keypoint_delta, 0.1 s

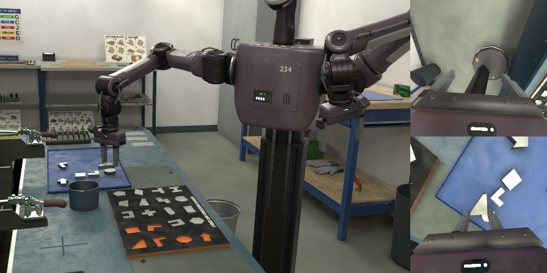R -327 557 1667, 0 100 0, -89 0 45, 40. L 401 340 1297, 17 96 20, -92 23 -32, 110. Base. Camera 621, 1 26 97, 100 -4 0

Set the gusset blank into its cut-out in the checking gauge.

R513500464485500496511500501 L500500500 B500500500
